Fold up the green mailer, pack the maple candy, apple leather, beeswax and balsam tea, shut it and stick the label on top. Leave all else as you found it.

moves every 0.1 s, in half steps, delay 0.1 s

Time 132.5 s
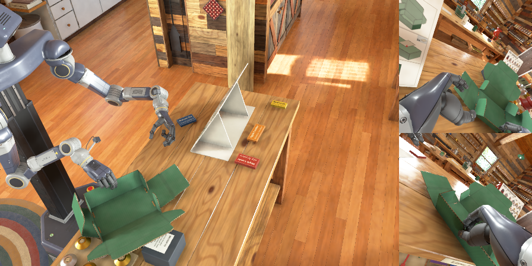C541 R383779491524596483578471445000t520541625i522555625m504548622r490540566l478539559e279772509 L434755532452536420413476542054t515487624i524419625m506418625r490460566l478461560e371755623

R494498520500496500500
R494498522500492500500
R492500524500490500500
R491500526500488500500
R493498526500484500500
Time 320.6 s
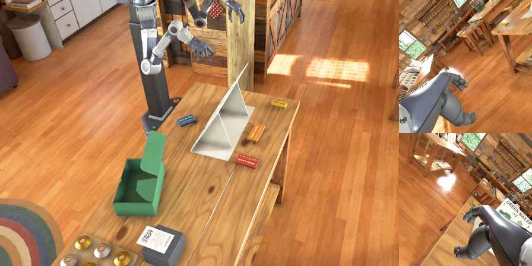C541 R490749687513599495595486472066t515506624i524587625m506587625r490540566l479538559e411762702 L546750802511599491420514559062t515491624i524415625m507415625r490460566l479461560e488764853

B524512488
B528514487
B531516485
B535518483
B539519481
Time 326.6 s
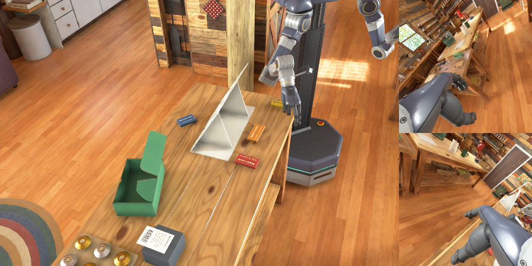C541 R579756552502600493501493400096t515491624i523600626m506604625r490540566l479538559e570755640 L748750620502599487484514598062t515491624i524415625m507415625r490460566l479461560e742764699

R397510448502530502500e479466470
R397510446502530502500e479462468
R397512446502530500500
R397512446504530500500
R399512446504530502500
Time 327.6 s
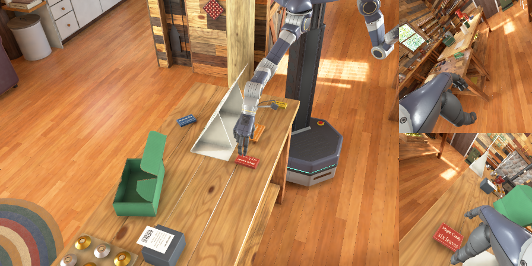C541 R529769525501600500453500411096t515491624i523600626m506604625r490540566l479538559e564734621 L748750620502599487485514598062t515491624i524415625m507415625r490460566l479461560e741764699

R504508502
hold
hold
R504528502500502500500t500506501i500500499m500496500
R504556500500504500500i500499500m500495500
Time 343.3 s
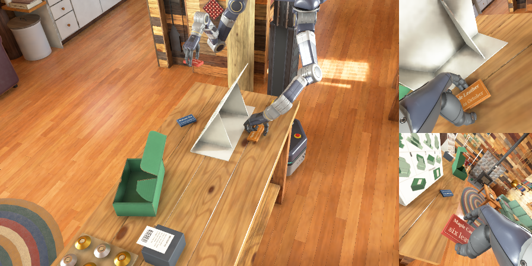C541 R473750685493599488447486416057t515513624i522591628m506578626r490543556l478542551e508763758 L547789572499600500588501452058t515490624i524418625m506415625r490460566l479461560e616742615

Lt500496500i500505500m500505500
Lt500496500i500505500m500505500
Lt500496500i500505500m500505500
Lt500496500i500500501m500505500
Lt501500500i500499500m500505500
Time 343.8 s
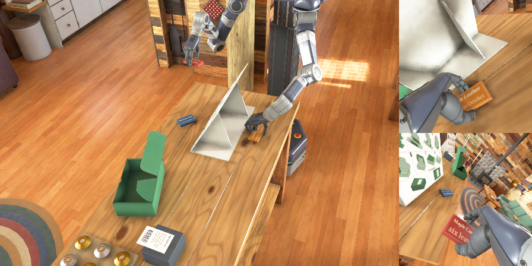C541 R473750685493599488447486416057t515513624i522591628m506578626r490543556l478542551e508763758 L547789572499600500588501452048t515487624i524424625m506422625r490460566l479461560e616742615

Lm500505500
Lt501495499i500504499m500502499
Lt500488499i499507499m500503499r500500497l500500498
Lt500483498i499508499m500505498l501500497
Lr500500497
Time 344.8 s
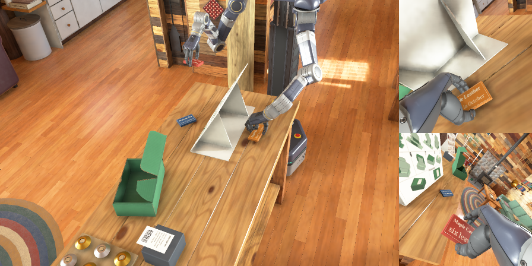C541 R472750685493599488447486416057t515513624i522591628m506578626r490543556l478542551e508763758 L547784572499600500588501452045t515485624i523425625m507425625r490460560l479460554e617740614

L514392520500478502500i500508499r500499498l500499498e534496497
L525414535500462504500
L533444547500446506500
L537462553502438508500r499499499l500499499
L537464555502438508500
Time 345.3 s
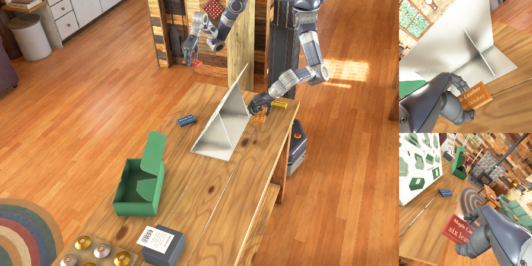C541 R471750685493599488447486416057t515513624i522591628m506578626r490543556l478542551e508763758 L553763580495600499599504484045t515485624i524425625m507425625r490459558l479459552e629750623

L537464553500438508500
L535464553500438508500r500499499l500500499
L535466555500438506500
L535466553500442506500
L529472543500452506500
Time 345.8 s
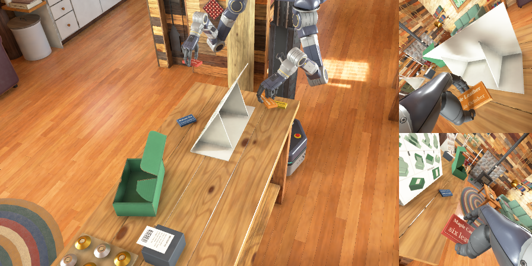C541 R471750685493599488447486416057t515513624i522591628m506578626r490543556l478542551e508763758 L562753594490599494590512542045t515485624i524425625m507425625r490458556l478458551e633762640

L519480530502466504500
L510490516502482500500
hold
hold
L502500502
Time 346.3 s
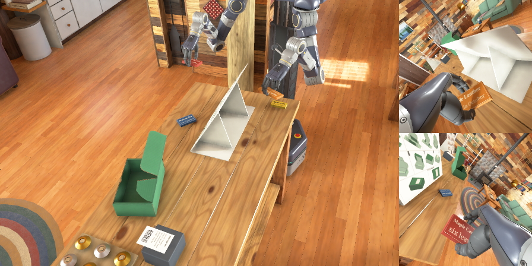C541 R471750685493599488447486416057t515513624i522591628m506578626r490543556l478542551e508763758 L565750599489599492578514561045t515485624i524425625m507425625r490458556l478458551e632764643

hold
B499497503
B498492509
B497487515
R498500506 B497481521
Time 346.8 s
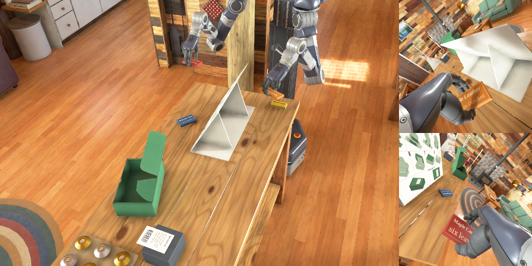C541 R471750684493599488449486415057t515513624i522591628m506578626r490543556l478542551e505763758 L567750600489599492577514562045t515485624i524425625m507425625r490458556l478458551e632764647

B496475527
B494470533
B493466538
B493461543
B492456549
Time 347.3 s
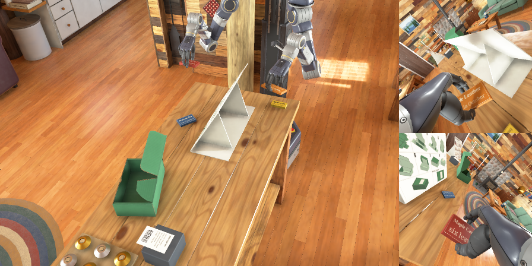C541 R466750683494599487459486410057t515513624i522591628m506578626r490543556l478542551e490763760 L572750611490599490569514571045t515485624i524425625m507425625r490458556l478458551e631764666

B492452554
B492448558
B491444562
B490440566
B490437569
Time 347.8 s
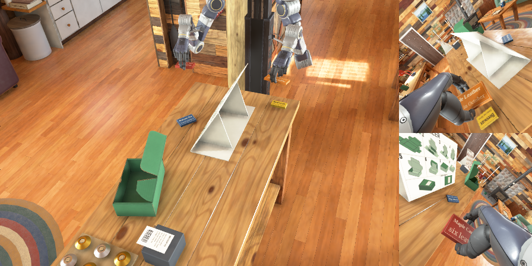C541 R460750677497599486480486403057t515513624i522591628m506578626r490543556l478542551e465763758 L579750630492599489552514584045t515485624i524425625m507425625r490458556l478458551e624764698

B490435572
B490433575
B490431577
B490429578
B490429579
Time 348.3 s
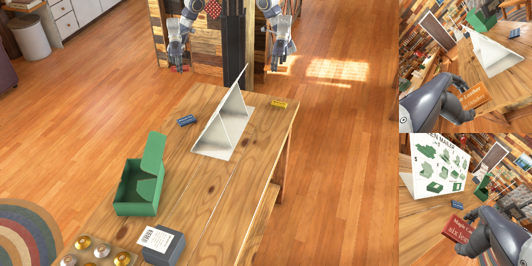C541 R453750668501599486508486401057t515513624i522591628m506578626r490543556l478542551e435763747 L581750657496599487526514596045t515485624i524425625m507425625r490458556l478458551e604764735

B489428580
B489428580
B490428580
B490429579
B490430577
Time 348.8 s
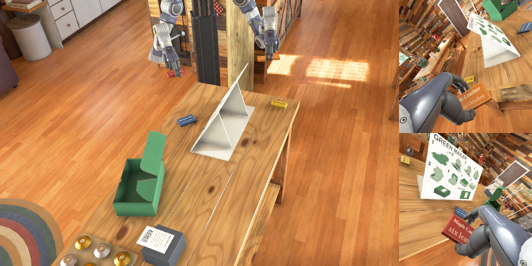C541 R449750657505599487538486408057t515513624i522591628m506578626r490543556l478542551e408763727 L574750685500599486496514599045t515485624i524425625m507425625r490458556l478458551e573764767

B490432575
B490434573
B490436571
B490439568
B491443564
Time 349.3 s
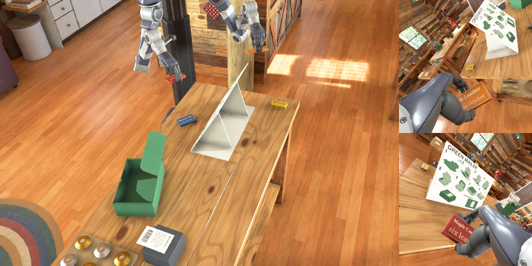C541 R448750646509599489562486423057t515513624i522591628m506578626r490543556l478542551e390763702 L561750708504599487468514594045t515485624i524425625m507425625r490458556l478458551e537764786

B491446560
B491450556
B492454551
B493459546
B493463541
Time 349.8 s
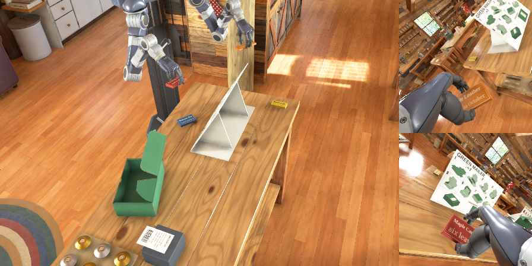C541 R450750638511599491577486438057t515513624i522591628m506578626r490543556l478542551e382763681 L546750722507599488449514585045t515485624i524425625m507425625r490458556l478458551e508764793

B494468535
B495473529
B496479524
B497484518
B498490512
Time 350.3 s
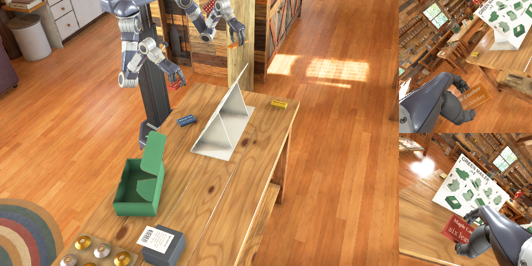C541 R452750633512599493584486447057t515513624i522591628m506578626r490543556l478542551e379763669 L537750728508599489439514578045t515485624i524425625m507425625r490458556l478458551e493764795

B499495506
B499498502
B499496501
B499491502
B499486503
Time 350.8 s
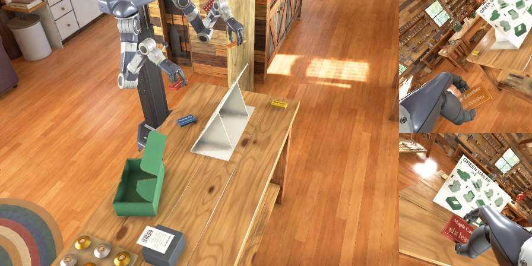C541 R452750633512599493585486449057t515513624i522591628m506578626r490543556l478542551e378763667 L536750729508599489438514577045t515485624i524425625m507425625r490458556l478458551e490764794

B498482505
B497477506
B496473507
B496470508
B496466510
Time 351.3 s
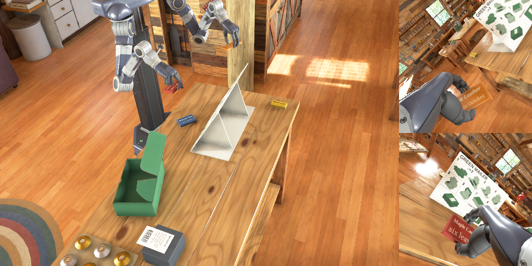C541 R445750626512599493586486451057t515513624i522591628m506578626r490543556l478542551e370763657 L527750724509599489436514576045t515485624i524425625m507425625r490458556l478458551e479764787

B496462511
B495458512
Lm499506499r500499499 B495455512
B495451513
B494448514
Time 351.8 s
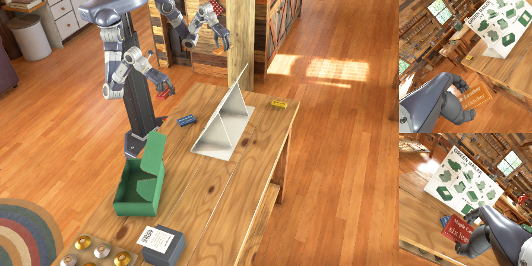C541 R434750612512599494588486455057t515513624i522591628m506578626r490543556l478542551e357763639 L512750713509599490433514573045t515485624i524425625m506424625r490457556l478458551e460764774

B493445516
B493442516
B494440517
B494437517
B493435518
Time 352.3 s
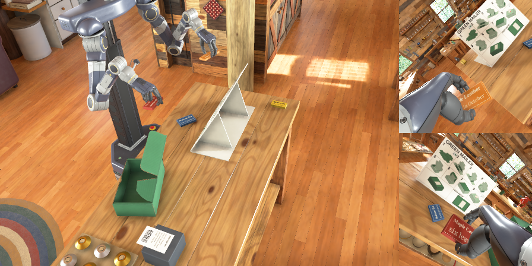C541 R420750592513599494591486460057t515513624i522591628m506578626r490543556l478542551e341763614 L491750698510599490428514568045t515485624i524425625m506424625r490457556l478458551e435764754

B492433519
B492431519
B492429519
B492428520
B492428520
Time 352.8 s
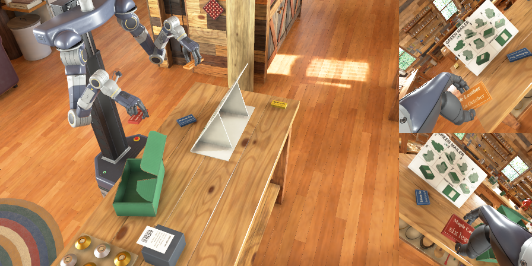C541 R404750566513599495593486467057t515513624i522591628m506578626r490543556l478542551e323763583 L467750678510599491424514563045t515485624i524425625m506424625r490457556l478458551e407764730

B492427520
B492426521
B492426521
B492426520
B492426520
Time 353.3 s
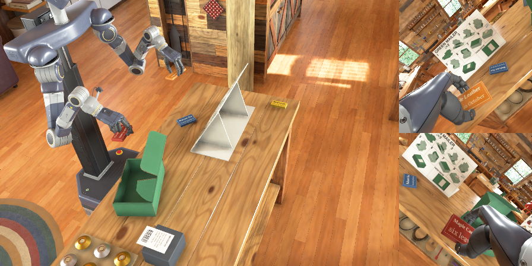C541 R389750538514599496596486474057t515513624i522591628m506578626r490543556l478542551e308763548 L443750654511599492419514557045t515485624i524425625m506424625r490457556l478458551e379764701

B493427520
B493428520
B492429520
B492430520
B492431519
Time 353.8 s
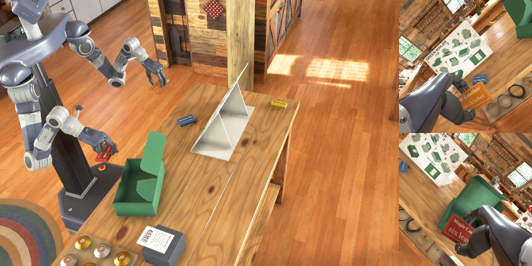C541 R377750509514599498597486482057t515513624i522591628m506578626r490543556l478542551e295763513 L422750629512599493415514550045t515485624i524425625m506424625r490457556l478458551e354764671

B493433518
B493436518
B493438517
B493440517
B494443516
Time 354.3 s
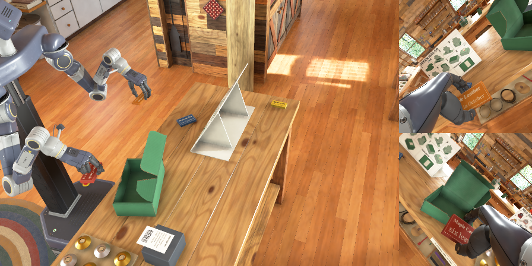C541 R368750483514599498598486488057t515513624i522591628m506578626r490543556l478542551e286763481 L405750605512599494411514544045t515485624i524425625m506424625r490457556l478458551e335764643

B494446515
B494449514
B494452513
B495455512
B495459512
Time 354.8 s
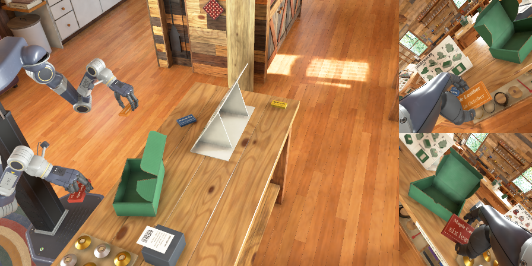C541 R362750461514599499599486494057t515513624i522591628m506578626r490543556l478542551e280763456 L392750585513599494409514539045t515485624i524425625m506424625r490457556l478458551e320764620

B496463511
Li499509498 B496467509
B496470508
B497474507
B498479506
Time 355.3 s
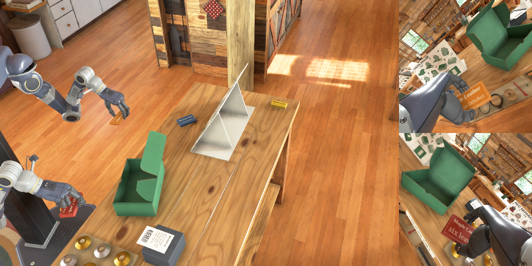C541 R359750447514599500599486498057t515513624i522591628m506578626r490543556l478542551e278763440 L384750572513599495408514536045t515485624i524425625m506425625r490457556l478458551e312764605

B498484504
B498488503
B499492502
B500496501
hold
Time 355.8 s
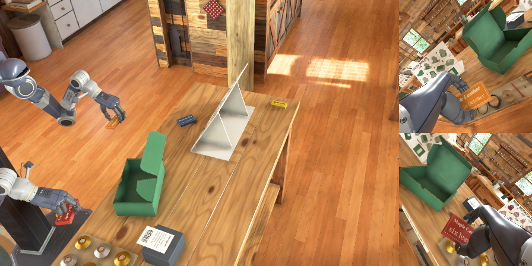C541 R358750441514599500599486499057t515513624i522591628m506578626r490543556l478542551e277763434 L381750567513599495407514535045t515485624i524425625m506425625r490457556l478458551e309764600

hold
hold
hold
hold
R515504524500502502500
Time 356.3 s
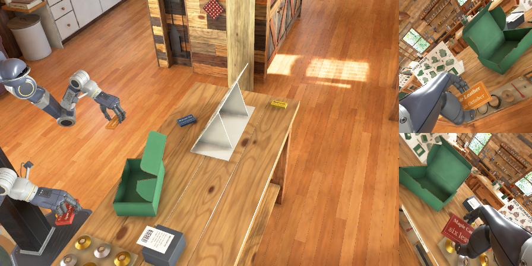C541 R358750441514599500599486499057t515513624i522591628m506578626r490543556l478542551e277763434 L382750567513599495407514535045t515485624i524425625m506425625r490457556l478458551e309764600

R537510553
R552514575500502504500
R560516587500504506500
R564518593500504506500
R564518593500504504500e576476506
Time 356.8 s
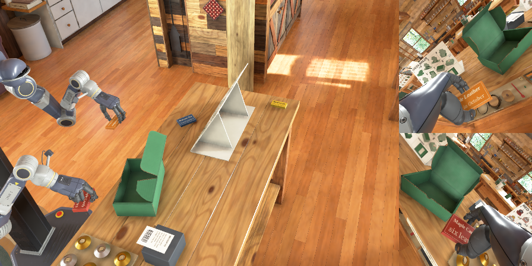C541 R372754461509600499600491496057t515513624i522591628m506578626r490543556l478542551e292759434 L382750567513599495407514535045t515485624i524425625m506425625r490457556l478458551e309764600

R562518591502504504500e578472514
R562518589502504504500e580470524
R564518591500504504500e579468534
R562518589500504504500e573468540
R549514571502504502500
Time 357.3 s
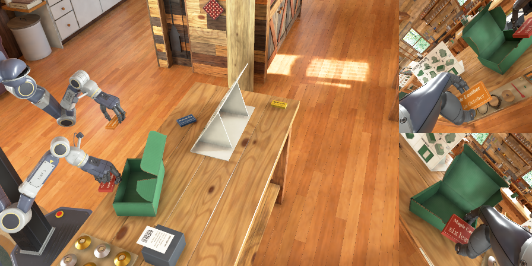C541 R390760487504600499600496492057t515513624i522591628m506578626r490543556l478542551e314750442 L382750567513599495407514535045t515485624i524425625m506425625r490457556l478458551e309764600

R533508549502504502500
R517502524
R504500506
hold
hold
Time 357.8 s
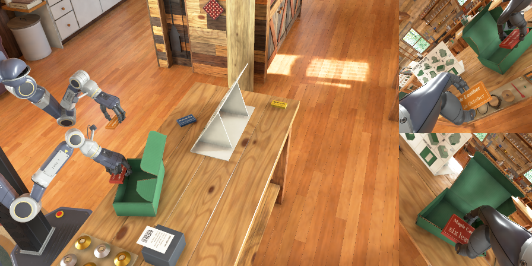C541 R395761494502600500599498490057t515513624i522591628m506578626r490543556l478542551e319748446 L382750567513599495407514535045t515485624i524425625m506425625r490457556l478458551e309764600

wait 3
R498498498
hold
hold
R522500494
R550502491
R572508489
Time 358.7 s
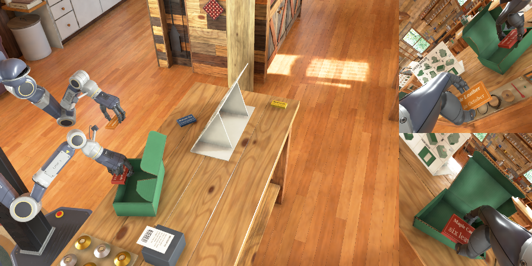C541 R400762493502600500599498490057t515513624i522591628m506578626r490543556l478542551e321746447 L381750567513599495407514535045t515485624i524425625m506425625r490457556l478458551e309764600

R578518492
R556546493
R526576497e492512506
R506590498e480524502
R500588498
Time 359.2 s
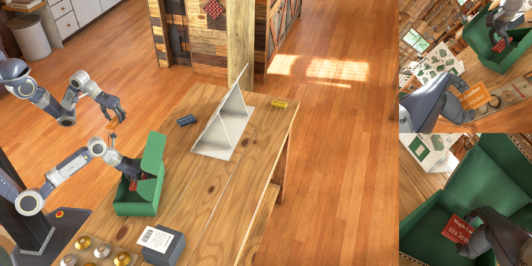C541 R413777492502600500599498490057t515513624i522591628m506578626r490543556l478542551e323745449 L382750567513599495407514535045t515485624i524425625m506425625r490457556l478458551e309764600

R498566498
R498540500
R498522500
R498510500
R498504500
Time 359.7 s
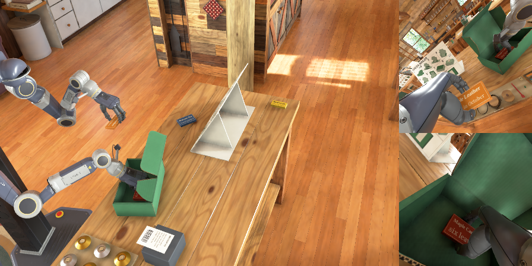C541 R413788491502600500599498490057t515513624i522591628m506578626r490543556l478542551e320749451 L382750567513599495407514535045t515485624i524425625m506425625r490457556l478458551e309764600

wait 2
Rt500509499i500499500m500491498
R496498498t500503500m500497499
Rt500499500i500501500m500501500
Rt500498500i500503500m500502500
Rt500497500i500503500m500503500 Lt500485498i498509499m501506499
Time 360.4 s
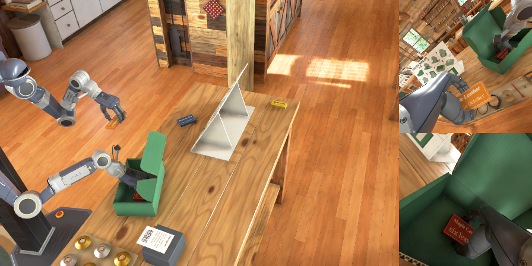C541 R413788491503600500599497490060t515511624i522592628m506580626r490543556l478542551e320749450 L382750567513599495407514535045t515485624i524425625m506425625r490457556l478458551e309764600

Rt500496500m500504500
Rt500488500i501507499m500514500r500500503l500499504
Ri501509498r500499504l500499503
Ri501509498r500498507l501498506
R498498500r500499504l500499503
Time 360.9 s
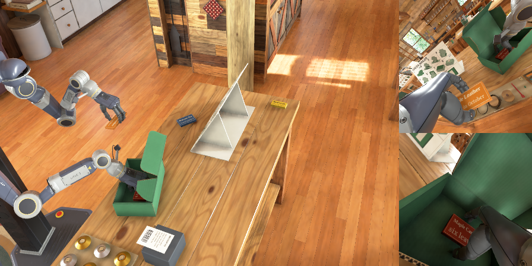C541 R413788491503600500599497490084t515499624i523601626m506594626r490541560l478540555e320749450 L382750567513599495407514535045t514485624i523425626m507424626r490457556l478458551e309764600

Ri501501500r500501503l500500503
Ri501499500r500500502l500500502
R498496498r500500502
Ri500497500
R498492500i500494500r500500501l501500501
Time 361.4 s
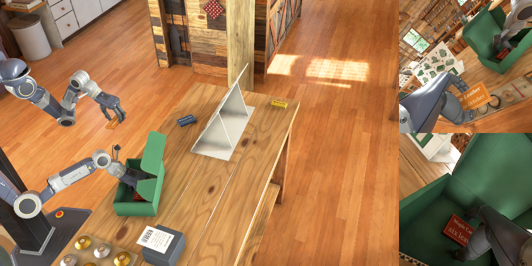C541 R413788491503600500599497490084t515498624i524600626m506595626r490541564l478540558e320749450 L382750567513599495407514535045t514485624i523425626m507424626r490457556l478458551e309764600

R498466500r500499501
R496434500 Lt502485498m499507498
R490408500r500499501
R478398502e520470486
R448414503e504486480
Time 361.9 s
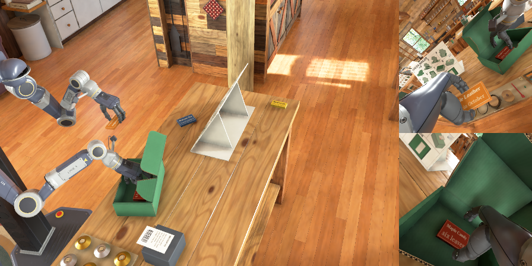C541 R411769492503600500599497490081t515498624i524595626m506595626r490540566l479540559e324744449 L382750567513599495407514535045t514485624i523425626m506425625r490457556l478458551e309764600

R418442502 L498500494
R402464482500498500500 L503502468500496500500
R401476456500498498500 L507506438502494502500
R411482430500496498500 L512510412502492504500
R424482414498496496500e427532458 L516514396502490504500
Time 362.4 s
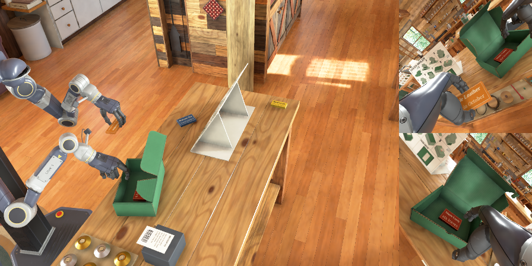C541 R388759483506600500600495492081t515498624i524595626m506595626r490540566l479540559e311752440 L384752555511599496406512531045t514485624i523425626m506425625r490457555l478458551e315763597

R430482409498496496500e423528462 L516516390502490504500
R430482409500496496500e421526472 L516514390500488504500
R430480409500496496500 L516514392500488502500
R430480409500494496500 L514516392500490502500
R430480407498494496500 L514514392500490504500
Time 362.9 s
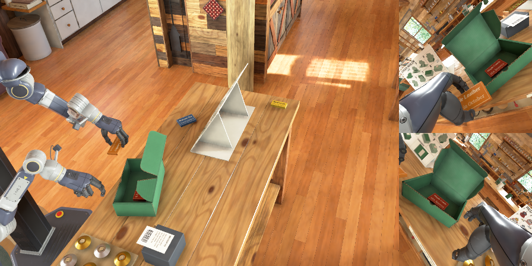C541 R370753458511599500599489496081t515498624i524595626m506595626r490540566l479540559e289760434 L389756525507600498403507521045t514485624i523425626m506425625r490457555l478458551e332757586

R434482411498496496500 L516514392500488504500e557462435
R445484429500498496500 L518514392500488504500
R461488451500498498500 L516514398500490504500
R479494474 L512512416500492502500
L509508442500494500500
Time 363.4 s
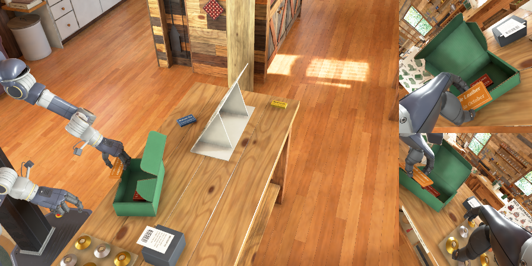C541 R358750441514599500599486499081t515498624i524595626m506595626r490540566l479540559e277763435 L394761497503600500401503511045t514485624i523425626m506425625r490457555l478458551e344747567

L505502472
hold
hold
hold
hold
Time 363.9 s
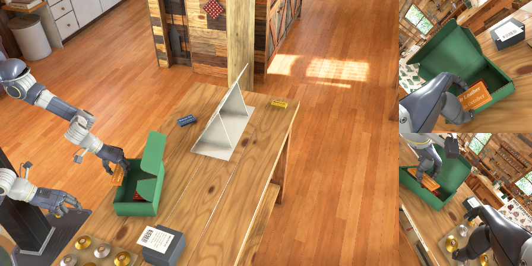C541 R358750441514599500599486499081t515498624i524595626m506595626r490540566l479540559e277763434 L395761493503600500401503510045t514485624i523425626m506425625r490457555l478458551e345746563

hold
R500498504 L500500504
hold
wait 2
L530500499
L564504495
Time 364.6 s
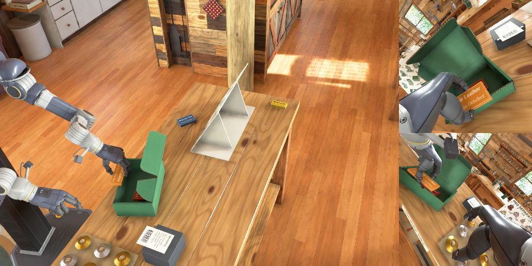C541 R358750441514599500599486499081t515498624i524595626m506595626r490540566l479540559e277763434 L395761493503600500401503510045t514485624i523425626m506425625r490457555l478458551e346745563

L580522494
L578544494i500508498
L550576497e500500496
L520596500
L502578502
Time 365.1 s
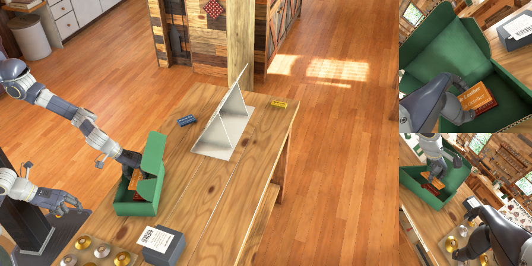C541 R358750441514599500599486499081t515498624i524595626m506595626r490540566l479540559e277763434 L413774492502600500401502510045t514485624i524425625m507425625r490457555l478458551e346743562

L498546502
L498522502
L498512502
hold
L498500502
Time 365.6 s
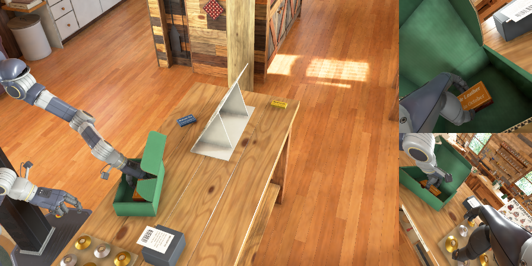C541 R358750441514599500599486499081t515498624i524595626m506595626r490540566l479540559e277763434 L413784492503600500401503510045t514485624i524425625m507425625r490457555l478458551e344746562

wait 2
Lt501488499i500506499m500505499
Lt500496500i500502500m500502500
Lt500501500i500499500m500499500
Lt500502500i500498500m500498500
Lt500503500i500497500m500497500
Lt500504500i500496500m500496500
